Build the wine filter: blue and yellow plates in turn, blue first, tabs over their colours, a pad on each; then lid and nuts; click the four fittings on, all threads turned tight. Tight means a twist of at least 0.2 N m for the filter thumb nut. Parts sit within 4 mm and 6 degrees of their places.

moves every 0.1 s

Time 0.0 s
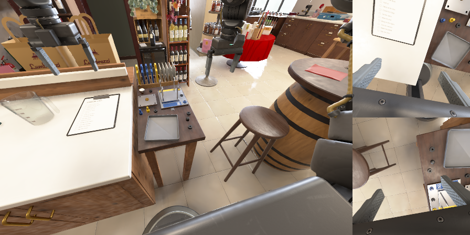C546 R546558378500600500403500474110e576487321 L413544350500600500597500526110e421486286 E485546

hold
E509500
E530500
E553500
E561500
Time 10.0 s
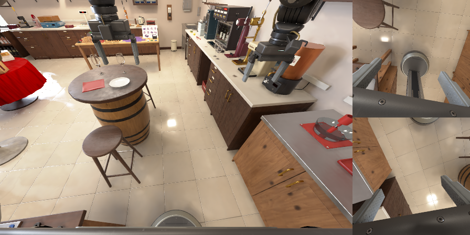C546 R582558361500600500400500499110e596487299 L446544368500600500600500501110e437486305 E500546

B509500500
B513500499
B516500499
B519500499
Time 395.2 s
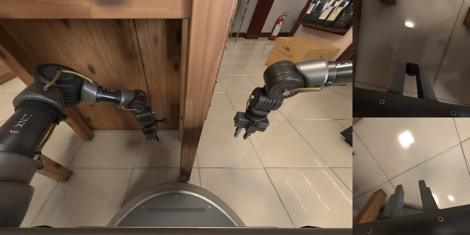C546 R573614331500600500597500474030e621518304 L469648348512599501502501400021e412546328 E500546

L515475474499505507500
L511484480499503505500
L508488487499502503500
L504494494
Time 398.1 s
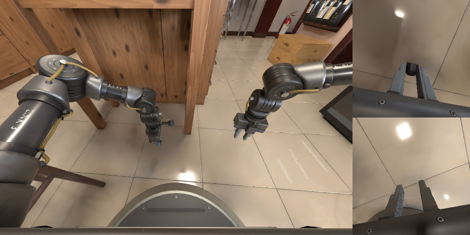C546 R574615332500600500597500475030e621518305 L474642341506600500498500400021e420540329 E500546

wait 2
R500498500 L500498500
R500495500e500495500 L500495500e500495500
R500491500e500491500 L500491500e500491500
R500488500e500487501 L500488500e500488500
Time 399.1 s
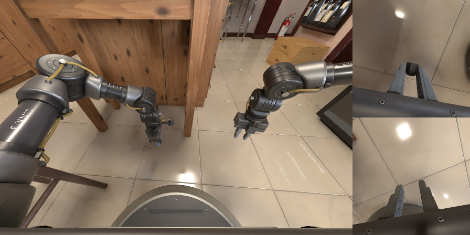C546 R574615332500600500597500475030e621518304 L474642341506600500498500400021e420539329 E500546

R500472500e500473499 L500472500e499473500
R500471500e500473499 L500471500e499473500
R500472500e500473499 L500471500e499473500
R500475500e500475500 L500475500e500475500
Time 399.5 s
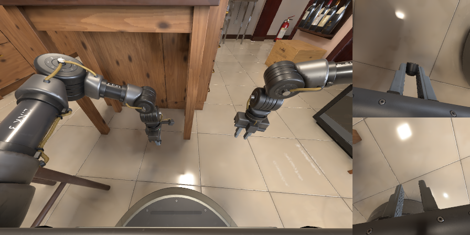C546 R574614332500600500597500475030e621517304 L474640341506600500498500400021e419539329 E500546

R500476500e500476500 L500476500e500475500
R500476500e500476500 L500476500e500476500
R500475500e500476500 L500475500e500476500
R500476499e500476500 L500476500e500476500
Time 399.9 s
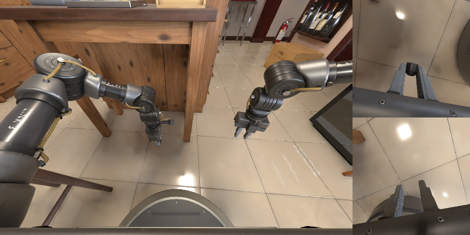C546 R574613332500600500597500475030e621517304 L474640341506600500498500400021e419539329 E500546

R500477500e500477500 L500477500e500477500
R500478500e500478500 L500478500e500478500
R500479500e500479500 L500479500e500479500
R500479500e500479500 L500479500e500479500
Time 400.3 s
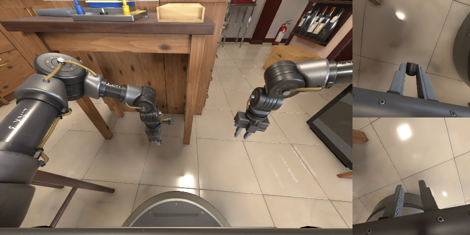C546 R574613332500600500597500475030e621517304 L474640341506600500498500400021e419539329 E500546

R500478500e500478500 L500478500e500478500
R500478500e500478500 L500478500e500478500
R500478500e500478500 L500478500e500478500
R500478500e500478500 L500478500e500478500
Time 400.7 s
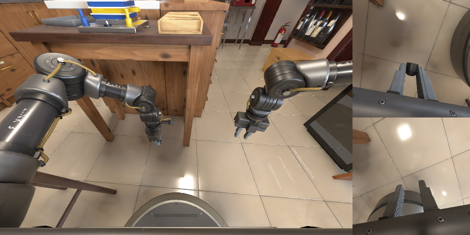C546 R574613332500600500597500475030e621517304 L474640341506600500498500400021e419538328 E500546

R500478500e500478500 L500478500e500478500
R500479500e500479500 L500478500e500478500
R500479500e500479500 L500478500e500478500
R500478500e500478500 L500478500e500478500
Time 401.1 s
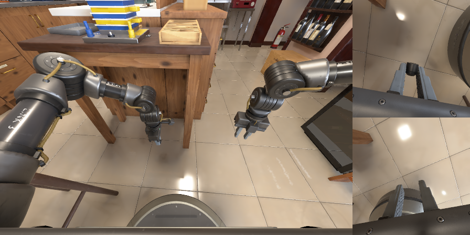C546 R574613332500600500597500475030e621517304 L474640341506600500498500400021e419538328 E500546

R500477500e500478500 L500478500e500479500
R500478499e500478500 L500479500e500479500
R500479499e500479500 L500479500e500479500
R500479500e500479500 L500479500e500478500
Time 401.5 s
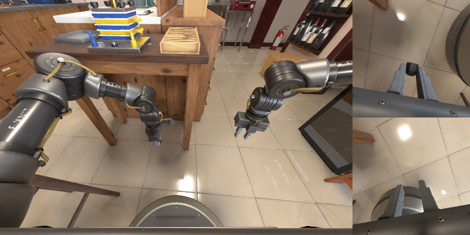C546 R574613331500600500597500475030e621517304 L474640341506600500498500400021e419538328 E500546

R500479500e500479500 L500479500e500479500
R500480500e500479501 L500479500e500479500
R500477500e500477500 L500476500e500477500
R500477500e500478500 L500477500e500478500
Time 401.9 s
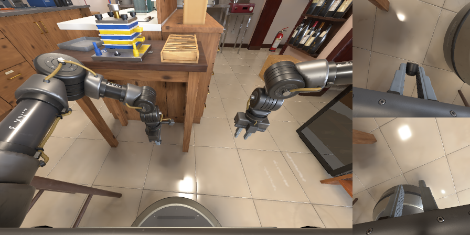C546 R574614332500600500597500475030e621517304 L474640341506600500498500400021e419539328 E500546

R500477500e500478500 L500478499e500478500
R500477500e500477500 L500478500e500478500
R500477500e500477500 L500477500e500477500
R500477500e500478500 L500477500e500478500
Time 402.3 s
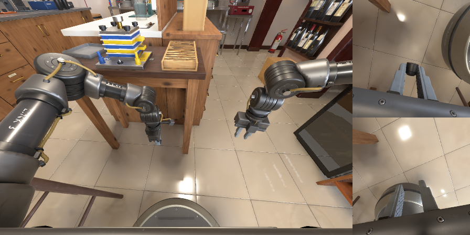C546 R574613332500600500597500475030e621517304 L474640341506600500498500400021e419539329 E500546

R500479500e500478501 L500478500e500478500
R500477500e500477500 L500477500e500476500
R500477500e500477500 L500477500e500477500
R499477499e500478500 L500477499e500478500
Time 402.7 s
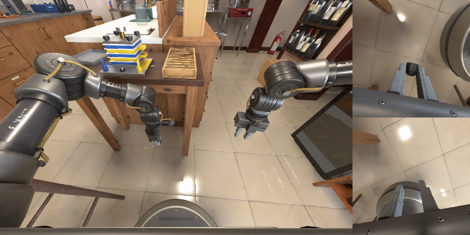C546 R574613332500600500597500475030e621517304 L474640341506600500498500400021e420539329 E500546

R500478500e500478501 L500478500e500478500
R500481500e499478502 L500481500e501479501
R500484500e499481502 L500484500e501482501
R500488500e500486501 L500488500e500487500
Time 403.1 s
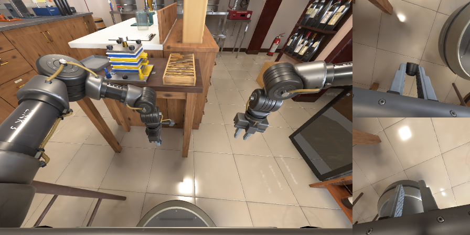C546 R574615332500600500597500475030e621518305 L474642341506600500498500400021e420540329 E500546

R500491500e500492500 L500492500e500492500
R500495500 L500496500
hold
hold
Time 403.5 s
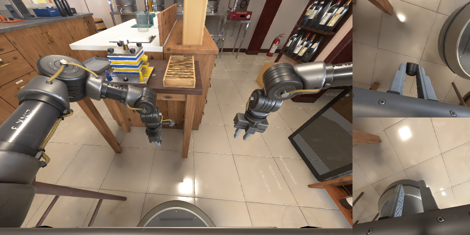C546 R574615332500600500597500475030e621518305 L474642341506600500498500400021e420540329 E500546

hold
R500497500e500496500 L499496499e500496500
R500492500e500492500 L499492500e500492500
R499487500e500487500 L500487500e500487500
R499482499e500483500 L500483500e500483500
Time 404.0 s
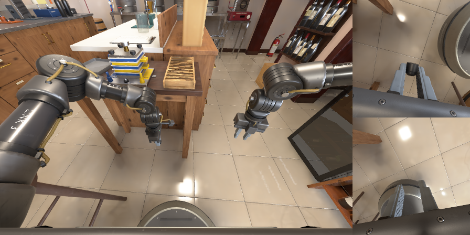C546 R574615332500600500597500474030e621518304 L474642341506600500498500400021e420540329 E500546

R500478500e500479500 L500478499e500479500
R500473500e500475499 L500473500e499474500
R500472500e500474498 L500471500e499473499
R500475499e500477499 L500475500e500476500
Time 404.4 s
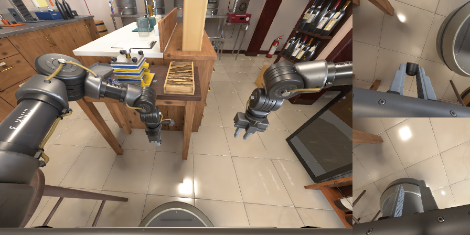C546 R574614332500600500597500475030e621517304 L474641341506600500498500400021e419539329 E500546

R500477500e500477500 L500477500e500477500
R500478500e500477500 L500477500e500478500
R500478500e500478500 L500478500e500478500
R500478500e500478500 L500478500e500478500
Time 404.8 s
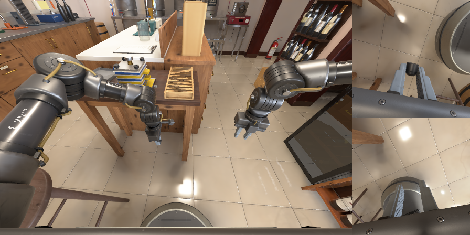C546 R574613332500600500597500475030e621517304 L474640341506600500498500400021e419538328 E500546

R500476500e500477500 L500476500e500477500
R500477500e500477500 L500477500e500477500
R500478500e500478500 L500478500e500478500
R500479500e500479500 L500479500e500479500
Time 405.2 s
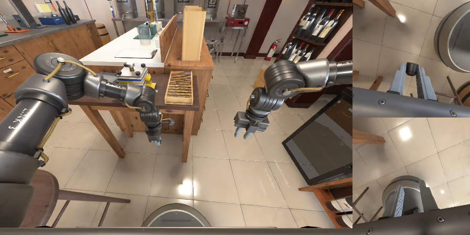C546 R574613332500600500597500475030e621517304 L474640341506600500498500400021e419538329 E500546

R500479500e500480500 L500479500e500479500
R500479500e500479500 L500479500e500479500
R500479499e500479500 L500479500e500479500
R500479499e500479500 L500479499e500479500
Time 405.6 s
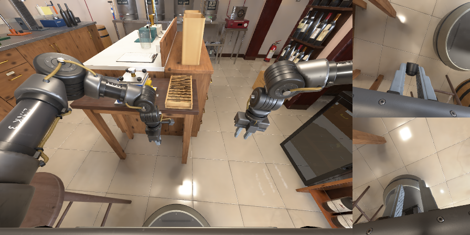C546 R574613332500600500597500474030e621517304 L474640341506600500498500400021e419538329 E500546

R500478500e500478500 L500478500e500478500
R500477500e500477500 L500477500e500477500
R500477500e500477500 L500476500e500477500
R500477500e500478500 L500478499e500478500
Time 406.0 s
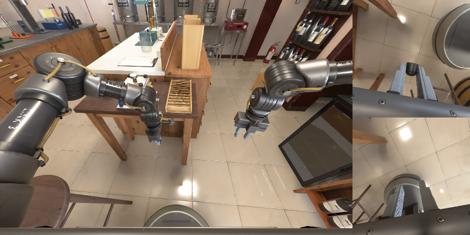C546 R574613332500600500597500475030e621517304 L474640341506600500498500400021e419538328 E500546

R500478500e500478500 L500478500e500478500
R500478500e500478500 L500479500e500478500
R500479500e500479501 L500478500e500479500
R500478500e500478501 L500478500e500478500
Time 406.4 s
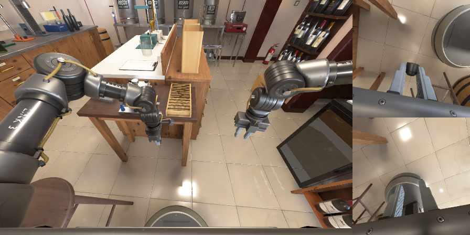C546 R574613332500600500597500475030e621517304 L474640341506600500498500400021e419539329 E500546

R500477500e500477501 L500477500e500477500
R500479500e500477501 L500479500e501478500
R500483499e499481502 L500483500e501481501
R500489499e499487501 L500489500e501488501
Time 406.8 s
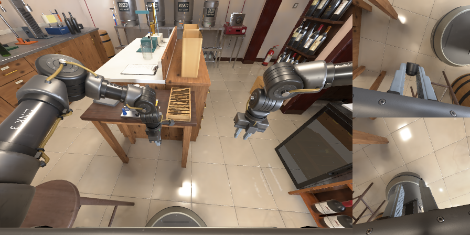C546 R574615332500600500597500475030e621518305 L474642341506600500498500400021e420540329 E500546

R499494500 L500494500e500493500
hold
hold
R500498500
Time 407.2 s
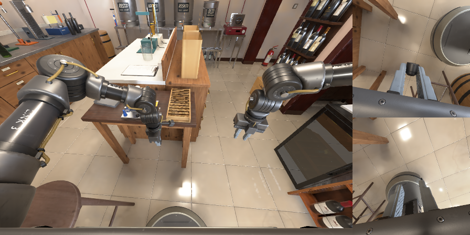C546 R574615332500600500597500475030e621518305 L474642341506600500498500400021e420540329 E500546

hold
hold
L497499501501502501500
L494497503503505503500
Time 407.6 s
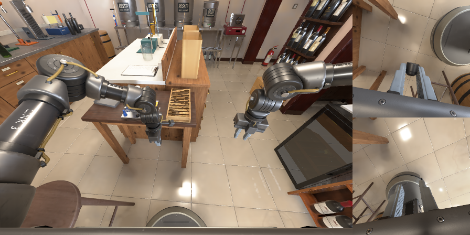C546 R574615332500600500597500475030e621518305 L474642341505600500497500400021e420539329 E500546

L490495505506510506500
L486493507508515509500
L483492509509518511500
L482492511510518511500
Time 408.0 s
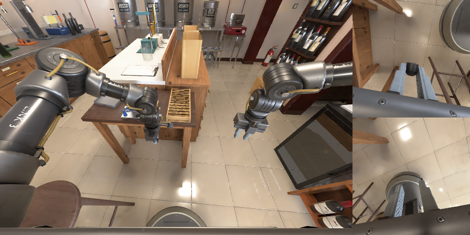C546 R574615332500600500597500475030e621518305 L469640344496599509479508403021e423535328 E500546

R500500500 L482492511510519511500
L481492511510519511500e506491499
L482491511510519511500e502498500
L482491511511519511500
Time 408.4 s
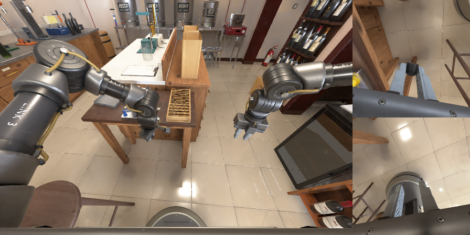C546 R574615332500600500597500475030e621518305 L462637348485596525453516413021e425532328 E500546

L483491510511519511500
L483490511511519512500
L484490511510519512500
L484490511510518511500
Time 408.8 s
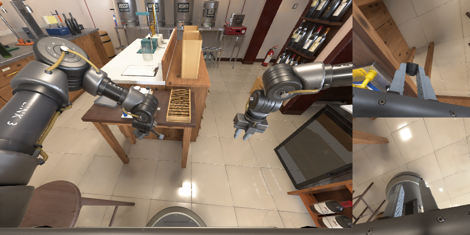C546 R574616332500600500597500475030e621518305 L455633352480588543430518431021e426530328 E500546

L484491511510518511500
L483491511510519511500
L484491511510519511500
L484490511511519511500
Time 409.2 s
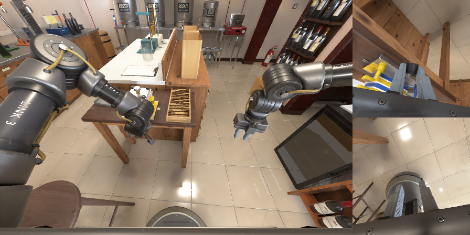C546 R574616332500600500597500475030e621518305 L449630357481578559413514453021e425529327 E500546

L486491512511518510500
L487492514511519509500e472509498
L488494516510518507500e455519496
L488496518510518506500e436526490
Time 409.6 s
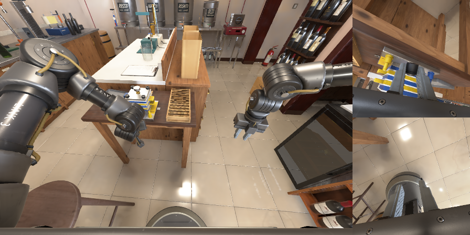C546 R574615332500600500597500474030e621518305 L443626362488567573403506478021e415532326 E500546

L489497518510515504500e433524484
L491498517509513503500e435520479
L494498516508512502500e440514475
L497499516507511500500e446515473
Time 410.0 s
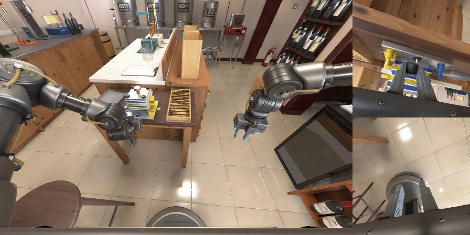C546 R574615332500600500597500475030e621518305 L440626369499557582400502497021e391540319 E500546

L496499517507511499500e454518475
L495498520507511499500e463519478
L495497525509514499500e469524480
L495499529510516498500e472532479
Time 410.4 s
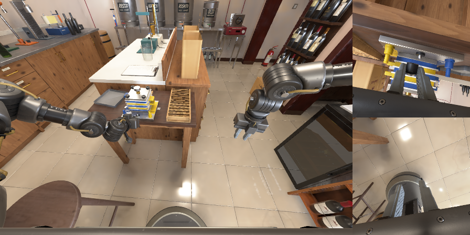C546 R574615332500600500597500475030e621518305 L438626376511550586401502512021e377547311 E500546

L494500532512517498500e478534483
L494500531512516498500e484532485
L496500525510514498500e490524489
L497500517506510498500e494517493
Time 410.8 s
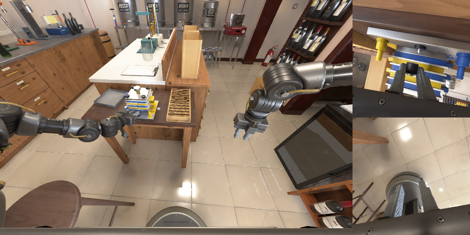C546 R574615332500600500597500475030e621518304 L435627388529537588405500532021e370558305 E500546

L500499509504506499500
L500499504
hold
hold
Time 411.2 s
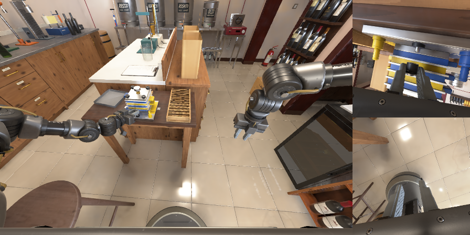C546 R574615332500600500597500475030e621518305 L434627390534534588407499536021e369561304 E500546

L501500500
L501501501e498505497
L500504502500500499500e499509498
L499506503e498511496
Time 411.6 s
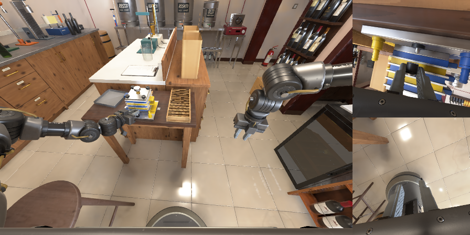C546 R574615332500600500597500475030e621518305 L434628391534534588407500536021e369562304 E500546

L500507504e500511498
L499506505e500510498
L500506503e500509498
L500505501e499508497
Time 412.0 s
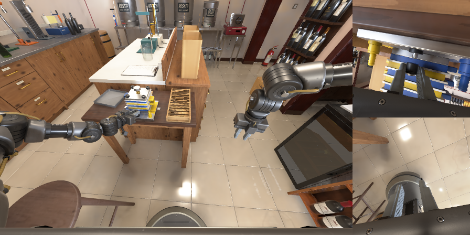C546 R574615332500600500597500475030e621518304 L434630392534534588407500537021e369566303 E500546

L500506500e500507498
L500505500
L500504500
L500504500
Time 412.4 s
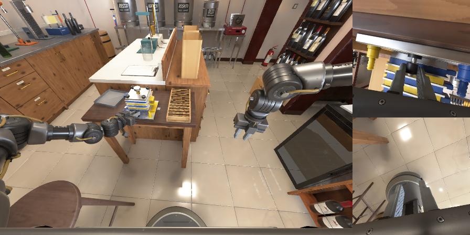C546 R574615332500600500597500475030e621518305 L434632392534534588407500536021e369569302 E500546

hold
L501502500499500500500
hold
hold
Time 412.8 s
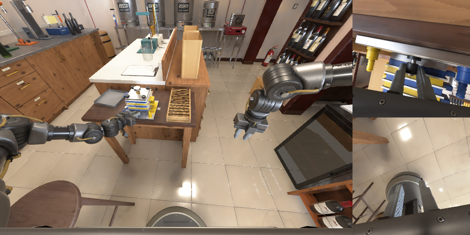C546 R574615332500600500597500475030e621518305 L434633392534535587407500536021e369569303 E500546

hold
L501500500
L501501500
L500503500
L500505500
L500506501
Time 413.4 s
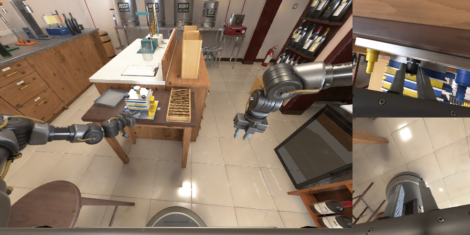C546 R574615332500600500597500475030e621518305 L434634392534535587407500536021e370570303 E500546

L500505500
L500505500
L500506500500500500500e500507498
Le500508498
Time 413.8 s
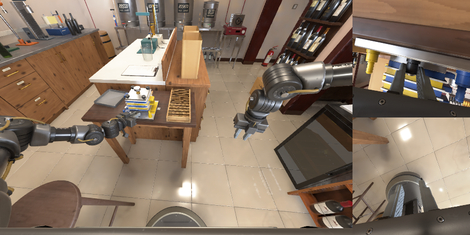C546 R574615332500600500597500475030e621518305 L434634393534533588407500536021e370571303 E500546

hold
hold
L500507501
hold
L500508501
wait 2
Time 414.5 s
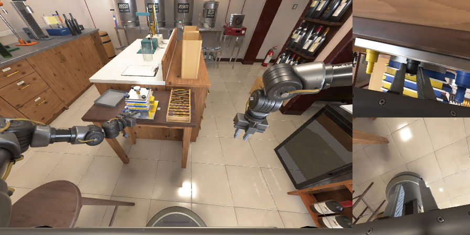C546 R574615332500600500597500475030e621518305 L434634393534532588407500536021e369572303 E500546

L500509500
L500510500498500501500
L500511500497500502500
L500513500496500502500
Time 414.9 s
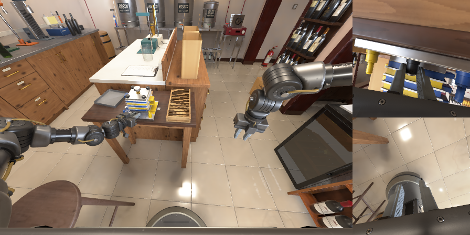C546 R574615332500600500597500475030e621518305 L434634393534533588407500536021e369573303 E500546

L500514500
L500514500
L500514500496501502500
hold
hold
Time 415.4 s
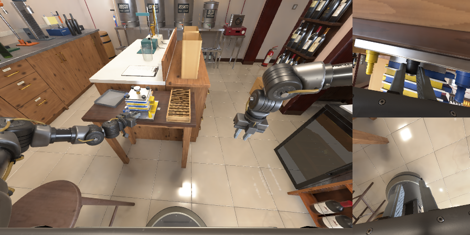C546 R574615332500600500597500475030e621518306 L434634393534533588407500536021e369572303 E500546

hold
L500512500497500501500
L500510500
L500506500
L500502501498500500500
L501499501499500500500
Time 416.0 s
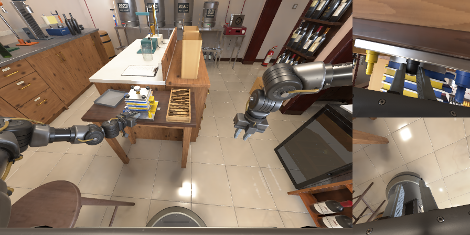C546 R574615332500600500597500475030e621518305 L434634393534534588407500536021e369572302 E500546

L501498501
L501497501500500499500
hold
hold
L500499500500500500500
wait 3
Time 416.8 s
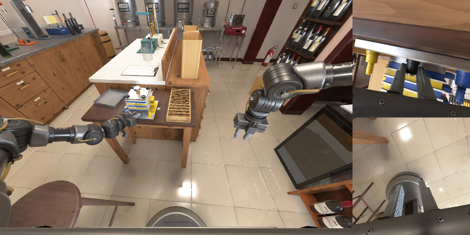C546 R574615332500600500597500475030e621518305 L434634392534534588407500536021e369572302 E500546

L500499500500500500519
hold
hold
L500501499
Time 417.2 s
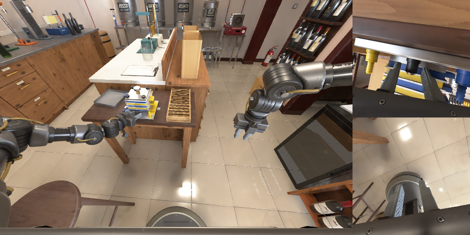C546 R574615332500600500597500475030e621518305 L434634392534534588407500536040e369571302 E500546

hold
hold
hold
L499498497
L498494494500500499500
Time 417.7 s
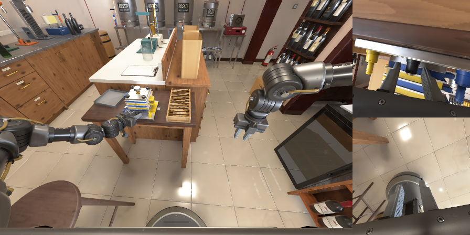C546 R574615332500600500597500475030e621518305 L434634392534535588407500536040e369571301 E500546

L495491487
L492487482
L491481478
L490474476500500500530
